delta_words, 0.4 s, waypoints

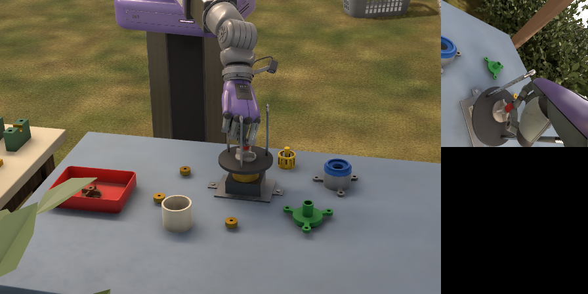R 30 653 1228, -20 98 -4, 25 1 -97, 0, tips 18 37 104, 19 56 104, 7 33 74, -8 29 67, -17 31 59. Base. Camera 1561, -1 47 88, 100 2 0

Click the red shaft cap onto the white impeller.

R down 1 near 2 tipaway 0t500506497i501494497m500499496r500500497l501500498 B500500500
